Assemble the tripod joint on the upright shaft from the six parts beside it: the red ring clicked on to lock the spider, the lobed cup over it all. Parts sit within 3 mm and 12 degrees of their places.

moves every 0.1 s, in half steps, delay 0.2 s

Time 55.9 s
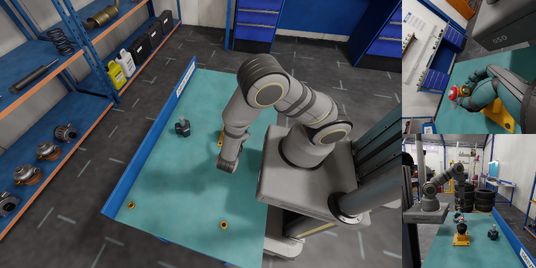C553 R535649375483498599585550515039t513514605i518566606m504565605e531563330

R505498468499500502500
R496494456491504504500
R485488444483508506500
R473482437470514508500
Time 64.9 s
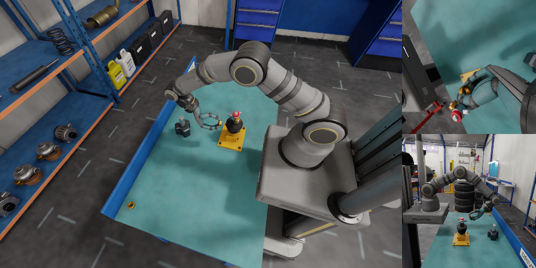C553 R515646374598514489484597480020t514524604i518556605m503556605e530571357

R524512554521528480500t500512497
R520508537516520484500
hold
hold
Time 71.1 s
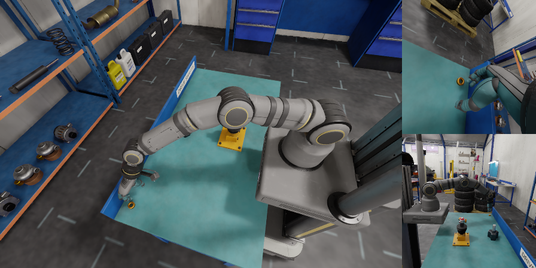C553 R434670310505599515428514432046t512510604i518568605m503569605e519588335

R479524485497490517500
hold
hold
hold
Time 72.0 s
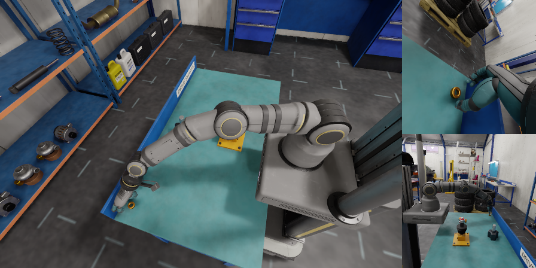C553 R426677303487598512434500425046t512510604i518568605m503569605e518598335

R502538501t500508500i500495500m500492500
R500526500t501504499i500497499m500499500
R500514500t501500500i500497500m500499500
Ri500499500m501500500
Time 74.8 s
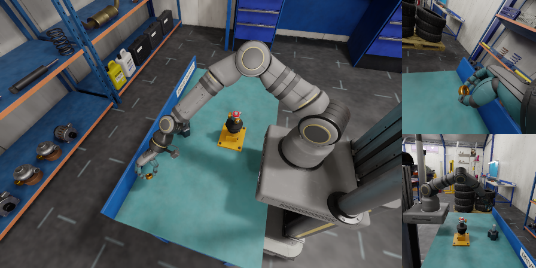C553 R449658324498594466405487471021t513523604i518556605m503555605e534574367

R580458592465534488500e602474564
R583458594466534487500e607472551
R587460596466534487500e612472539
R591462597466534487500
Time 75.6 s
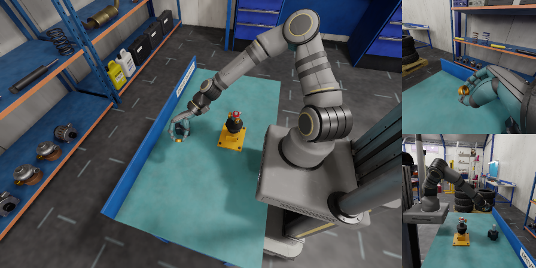C553 R478643355489574434401498514020t513523604i518556605m503555605e570565387

R605474598466532487500
R607478597466534487500
R608482595466534487500
R610488592465534488500
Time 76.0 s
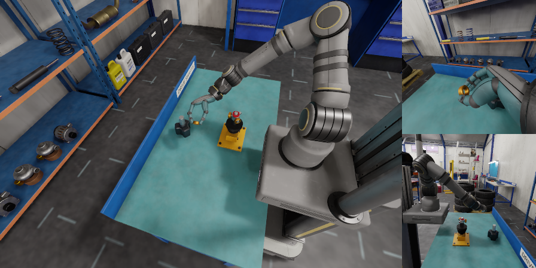C553 R495638371480561423406509533020t513523604i518556605m503555605e587561385

R612492586465534488500
R611498579465534488500
R608504572466532487500
R604514560466532487500
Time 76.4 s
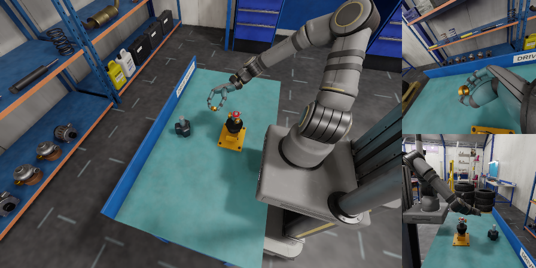C553 R513635386467547418415524548020t512523604i518556605m503555605e598557380

R598522550466532487500
R590530533465534488500t502509498i499492498
R580536518465534488500t502507498i499493498m501498499
R567542501468534488500
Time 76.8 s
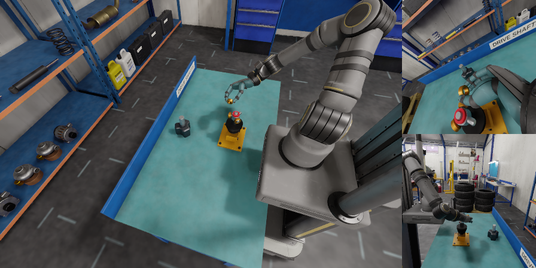C553 R530637396454533418428540557020t512523604i518556605m503555605e604557377

R553546485468532488500
R539546474471530490500i500494498m500499499
R527542470473526491500
R515532474481518493500
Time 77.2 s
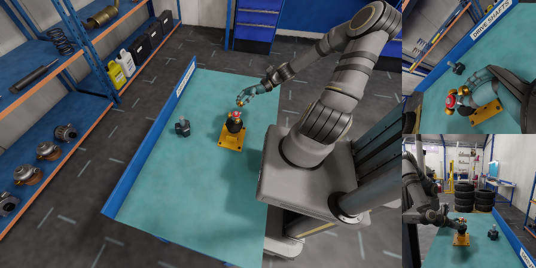C553 R541644396439521423443556560021t513522604i517556605m504555604e609559376

R507518485489510496500
hold
hold
R498500499501500498500
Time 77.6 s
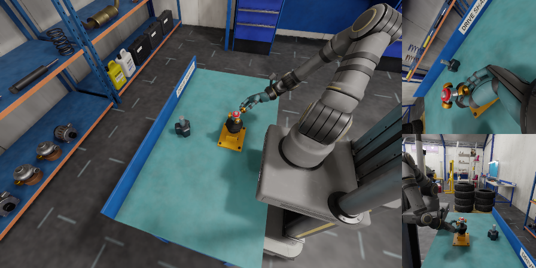C553 R544649392432515428451564559021t513522604i517556605m504555604e612560376

hold
hold
R493500496497504505500
R489500491493506508500
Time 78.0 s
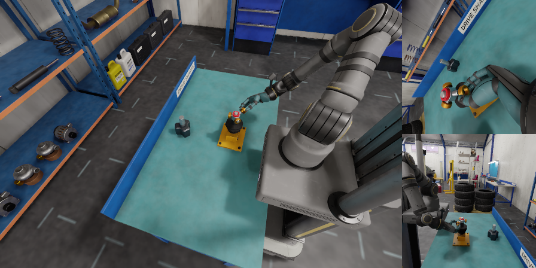C553 R544649392432515428452564559021t513522604i517556605m504555604e612560375

R483502485493506508500
R481500481
R480500483
R483500485
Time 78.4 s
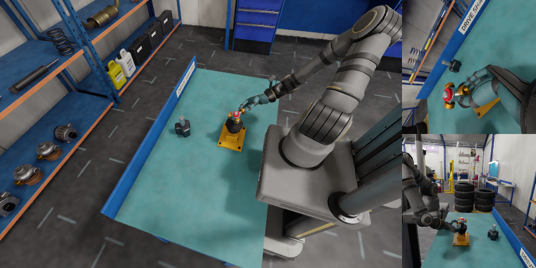C553 R542649391430511430451564559021t513522604i517556605m504555604e613561376

R487500490
hold
hold
hold
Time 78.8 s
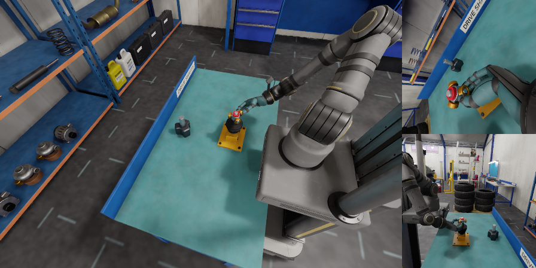C553 R540649388429510430451564559021t514522604i517556605m504555604e613561376

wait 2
Rt500504499i500497499m500499500
R498500499t499500500i500499500m500499500
Rt500499500i500501500m500501500
Rt500498500i500502500m500502500
Rt500498500i500502500m500503500
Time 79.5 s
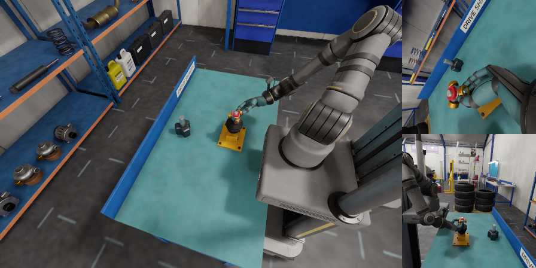C553 R540649388430510430451564559023t513521604i518557605m504555604e613561376

R497500501t500497500i500503500m500503500
Rt500492500i500508500m500509500
R499500502t500486500i500513500m500514501
R502500504t500482500i500517500m500518501
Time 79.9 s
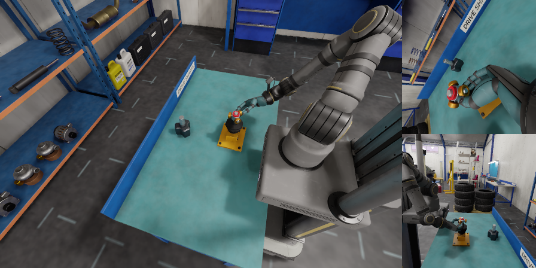C553 R540649388430510430451564559029t513519604i518560605m503559604e613561376

R508500507t500481500i500518500m500519500
R515500514t500484500i500514500m500516500
R520496521i500509500
R510484527503494502500
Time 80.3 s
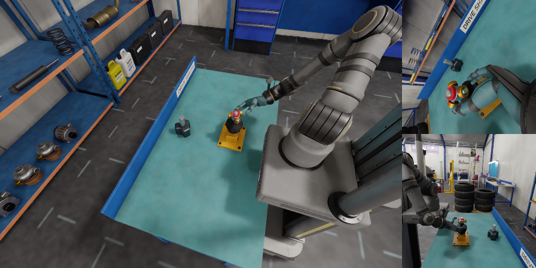C553 R540649389430510430451564559070t513498604i518581606m503580605e613561376

R490472529510486503500
R459460529519478504500
R437456527525472506500
R416456524530470509500
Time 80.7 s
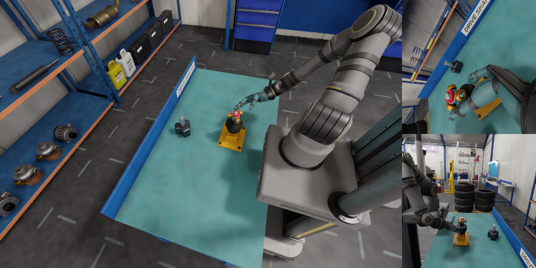C553 R542646393433512427448562559081t513492604i518585605m503587605e612561376

R405460522532468510500
R395466519533466511500e460512532
R393472515533466511500
R391478511533466511500
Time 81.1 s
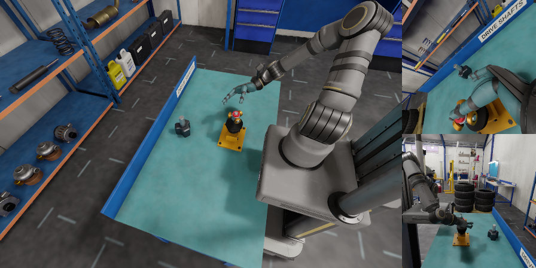C553 R529640397446522419435549557081t513491604i518585605m503587605e605559379

R394484509533466511500
R396490505533466511500
R400496503532466510500
R405504499532468510500
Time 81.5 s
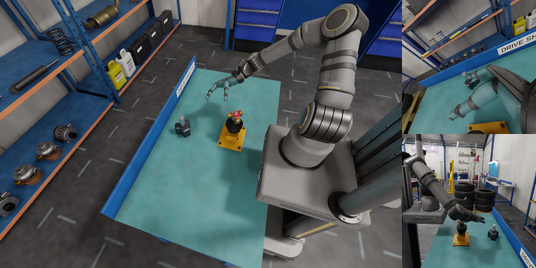C553 R511637399462536415421534550081t513491604i518585605m503587605e597562385

R410510498532468510500
R415518493533468511500
R420524494533466511500
R425532490533466511500
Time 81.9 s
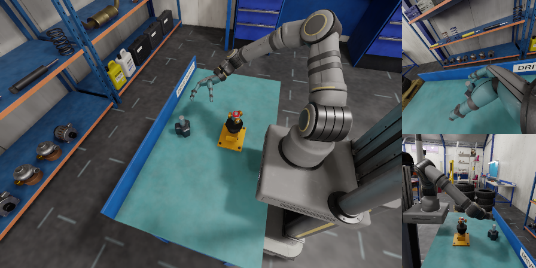C553 R496638399476550417410521538081t513491604i518585605m503587605e586567390

R427538489534466509500
R434542486534466509500
R438546486534466509500
R447546484532466510500
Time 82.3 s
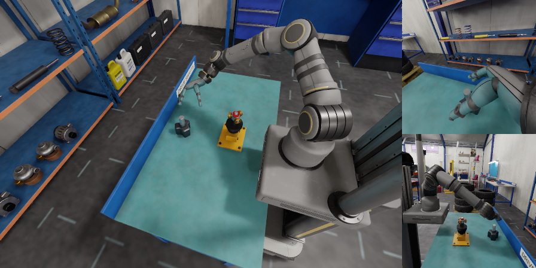C553 R483644397489565424403510522081t513491604i518585605m503587605e574574393

R454546484530468509500
R464542486526474507500
R474536489522480506500
R485524493514486504500
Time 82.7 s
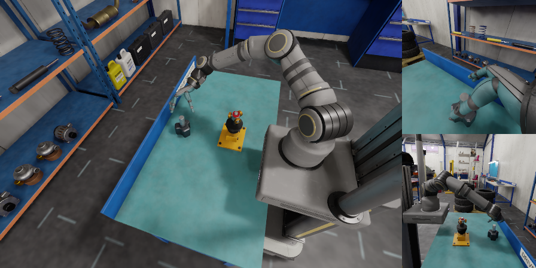C553 R475652395499577436400502503081t513491604i518585605m503587605e563581393

hold
hold
hold
hold
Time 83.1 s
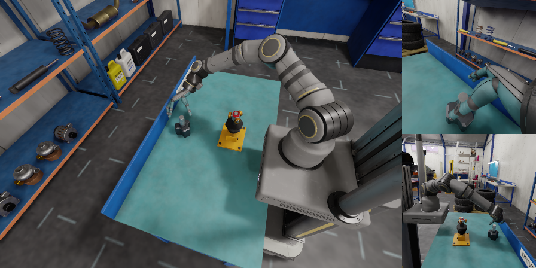C553 R472656394503582443400500495081t513491604i518585605m503587605e559584392

R500534500t500507501i500497500m500495500
R500570500i500497500
R500600500t500506500i500498499m500495500
R500604500t499504500i500502499m500495500
R500580500t499504500i500503498m500495500
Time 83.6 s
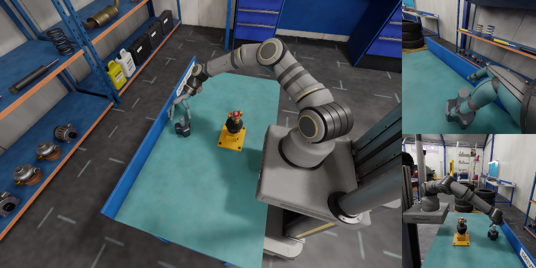C553 R472663394503582443400500495072t513498605i518580607m503583605e558587393

R498552499t500504500i500505498m500495500
R500524500t500504500i500508498m500495500
Rt500506500i500503499m500498500
Rt501522499i500491501m500493499
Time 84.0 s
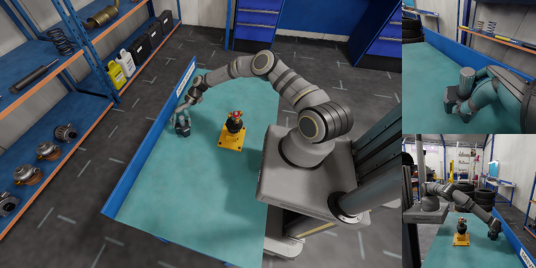C553 R472676394503582443400500495066t513501605i517580607m503578605e555597393

Rt502536495i499478503m500487499
Rt503539492i499476501m500484498
Rt503539490i499476500m500480497
Ri499475499m500482497
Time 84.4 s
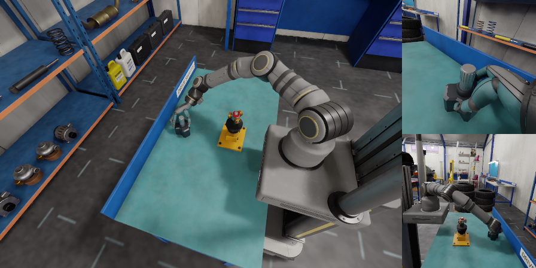C553 R472676394502582443400500495060t512506605i517579607m504578605e555598393

Rt504542489i499477499m500484497
hold
hold
R499488502
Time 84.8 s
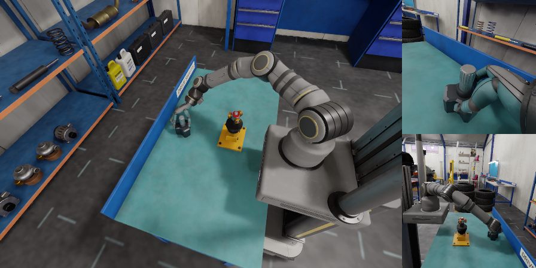C553 R472676394502582443400500495058t512506605i517576607m503577605e555598393

R500474500
R510450499500502500500
R524430496498506499500t505539490m501481497
R541410494499508497500
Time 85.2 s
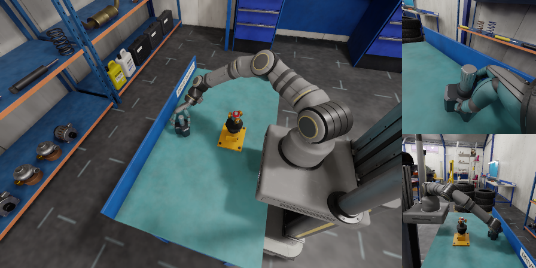C553 R472675394503582443400500495058t511507605i516577607m503577605e555597393

R556396492499510497500
R566386491499512497500
R577382488499514497500
R585382486499516497500
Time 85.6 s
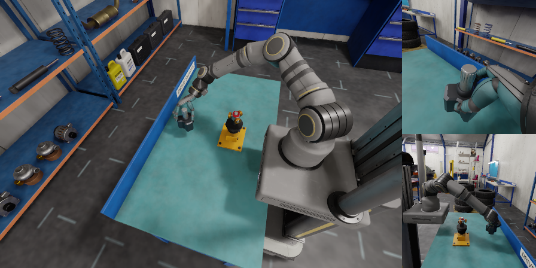C553 R479660393500582443400501501058t512507605i517577607m503577605e563584394

R592386483498516496500
R596392483498516496500e592404432
R601400484499516497500e588412420
R604414483498518499500e581420409
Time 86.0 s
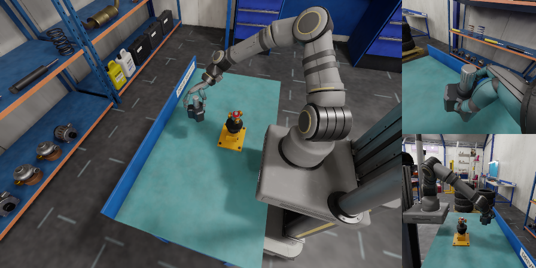C553 R493641391496582443401502510058t512507605i517577607m503577605e578564388

R607428481498518499500
R605450481499516502500
R602472482499514502500
R595494482501514503500
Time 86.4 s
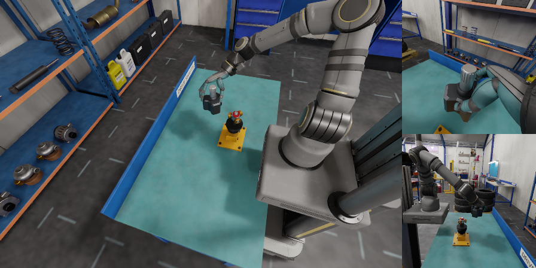C553 R511627388490582444402503521058t512507605i517577607m503577605e592550373

R586508484500512504500
R573516488500510504500
R556518492500506504500
R535514496499504502500
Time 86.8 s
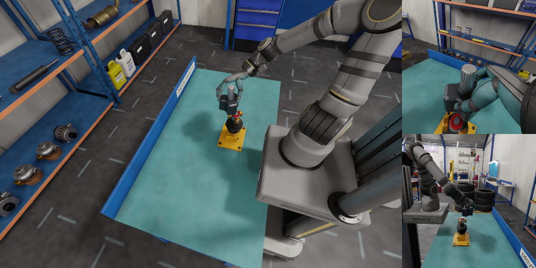C553 R526627385484582445404500529058t512507605i517577607m503577605e598543358

hold
hold
hold
hold
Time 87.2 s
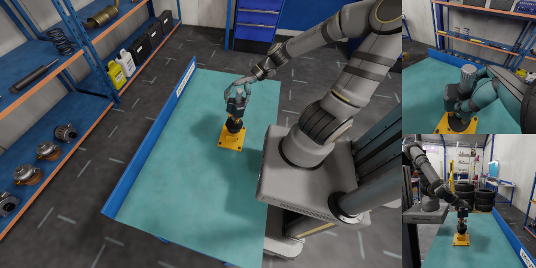C553 R532629384481582445405499531058t512507605i517577607m503577605e601543355

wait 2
R499500502503498499500
R502506501503496499500
R502510501
R502512501
R501512503502498501500
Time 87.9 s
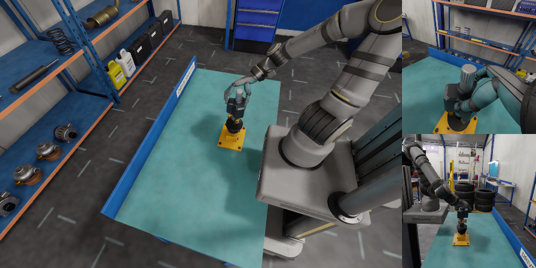C553 R532630384482582446405499530058t512507605i517577607m503577605e602543355

R499512502
R499510502
R499510502
R500510500
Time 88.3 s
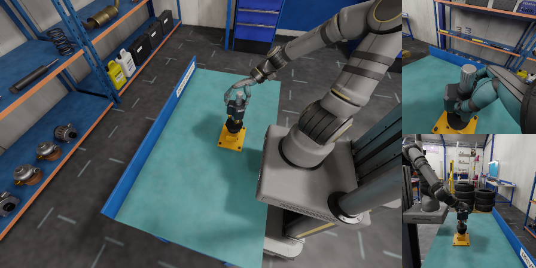C553 R533633384483583447404498529058t512507605i517577607m503577605e603544358

R500512500
R499512502
R499512502
R499510502
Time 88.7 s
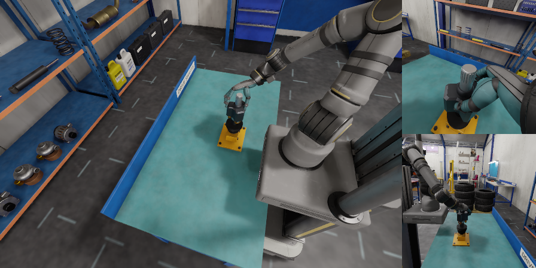C553 R533635384482583447404498529058t512507605i517577607m503577605e604546360

R499510502
R500510500
R500512500
R499512502
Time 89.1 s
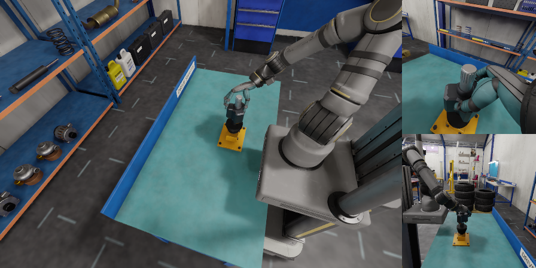C553 R533638384482583447404498529058t512507605i517577607m503577605e605547362

R499512502
R499510502
R500510500
R499512502
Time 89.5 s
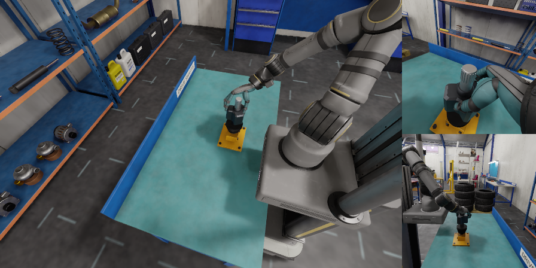C553 R533640384483583447404498529058t512507605i517577607m503577605e606549364

R499512502
R499510502
R500506500
hold
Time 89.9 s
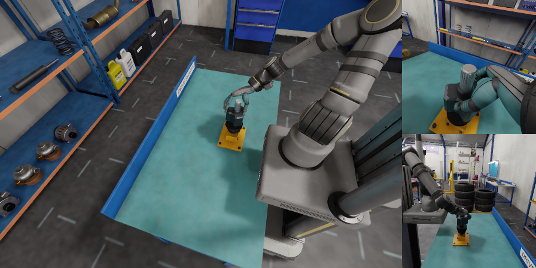C553 R533643384482583447404498529058t512507605i517577607m503577605e607550367

hold
R499500502t502537491i501479500m500482498
R497504501t501519498i501490501m500491500
R497506501t499500500i499500500m500500501
Rt500499500i499501500m500501500
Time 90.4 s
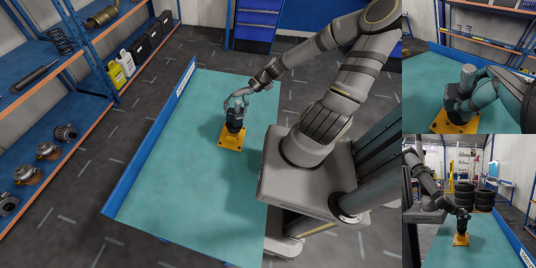C553 R533643384482583447404498529058t513507605i517578607m503577605e607551367

Rt499499500i499501500m500501500
Rt500499500i500501500m500502500
R500500500t500498500i500502500m500503500
R500498500t499489499i500505499m500508500
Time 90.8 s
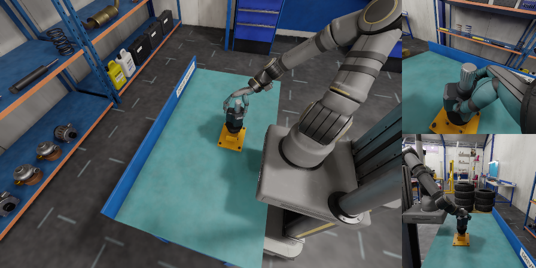C553 R533644384483583447404498529064t513504604i517580607m503579605e607551368

R500494500t499484498i500507498m500509500
R498482499t500489499i501507498m500506500
R499464502t500497500i501504499m500501500
R503440511
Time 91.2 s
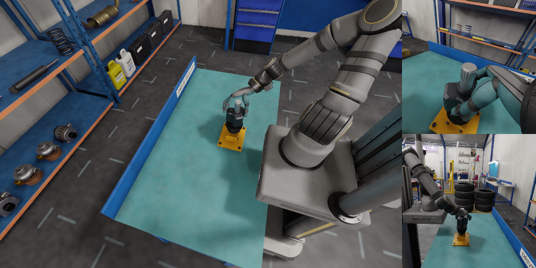C553 R533644384483583447404498529080t513494604i517586605m503586606e607551367

R505422522t500502501
R508416533
R510424538
R508448530
